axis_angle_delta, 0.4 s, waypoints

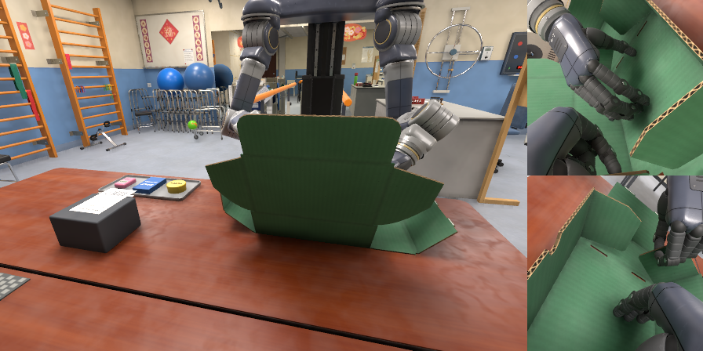R 475 -15 731, 3 3 -100, 17 98 4, 94, tips 16 -10 122, 20 97 126, 4 101 126, -12 106 121, -28 105 102. L 512 125 769, 44 0 -90, -15 99 -8, 0, tips 16 -35 107, 20 -49 107, 7 -46 61, -10 -43 56, -22 -42 51. Base. Camera 1011 25 1052, -90 -23 -38, -24 97 -2

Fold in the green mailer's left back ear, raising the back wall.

right position: -0.4 -0.2 -1.9; rotation: -0.82 0.54 0.17 2.7; gripper: 9.6; thumb: -0.3 0.2 0.0; index: 0.1 0.9 -0.2; middle: 0.1 0.3 0.1; ring: 0.0 0.0 0.0; little: 0.0 -0.1 0.1
left position: -1.8 -0.1 -2.6; rotation: -0.08 -1.00 0.04 5.9; gripper: 0.0; thumb: 0.9 -2.2 -1.7; index: 0.4 1.4 -1.1; middle: 0.0 0.1 0.2; ring: 0.0 0.0 0.0; little: 0.0 0.0 0.0
base: 0.0 0.0 0.0
